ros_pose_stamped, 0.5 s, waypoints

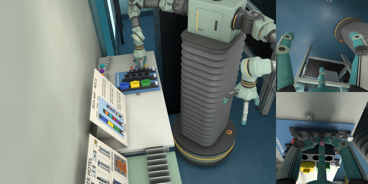R 266 -416 73, 3 0 -100, -32 95 -1, 9, tips 0 -13 146, 11 7 146, -11 5 147. L 455 382 271, 0 0 -100, 0 -100 0, 142, tips 0 82 147, 71 -41 147, -71 -41 147. Base. Camera 1297 593 1136, -51 -53 -67, -65 75 -11
right_pose: {position: {x: 0.2660, y: -0.4157, z: 0.0730}, orientation: {x: -0.161, y: 0.987, z: 0.000, w: 0.013}}
right_gripper: {position: 0.0093}
right_thumb: {thumb_x: 0.0000, thumb_y: -0.0128, thumb_z: 0.1461}
right_index: {index_x: 0.0115, index_y: 0.0065, index_z: 0.1464}
right_middle: {middle_x: -0.0106, middle_y: 0.0054, middle_z: 0.1467}
left_pose: {position: {x: 0.4551, y: 0.3819, z: 0.2715}, orientation: {x: 1.000, y: 0.000, z: -0.001, w: 0.000}}
left_gripper: {position: 0.1421}
left_thumb: {thumb_x: 0.0000, thumb_y: 0.0820, thumb_z: 0.1466}
left_index: {index_x: 0.0711, index_y: -0.0410, index_z: 0.1465}
left_middle: {middle_x: -0.0711, middle_y: -0.0410, middle_z: 0.1465}
base: {forward: 0.0000, left: 0.0000, turn_left: 0.000}

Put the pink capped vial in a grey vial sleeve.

right_pose: {position: {x: 0.2678, y: -0.4175, z: 0.0930}, orientation: {x: -0.161, y: 0.987, z: 0.000, w: 0.013}}
right_gripper: {position: 0.0263}
right_thumb: {thumb_x: 0.0000, thumb_y: -0.0224, thumb_z: 0.1464}
right_index: {index_x: 0.0200, index_y: 0.0115, index_z: 0.1467}
right_middle: {middle_x: -0.0200, middle_y: 0.0114, middle_z: 0.1470}
left_pose: {position: {x: 0.4552, y: 0.3818, z: 0.2715}, orientation: {x: 1.000, y: 0.000, z: -0.002, w: 0.000}}
base: {forward: 0.0001, left: -0.0001, turn_left: 0.000}
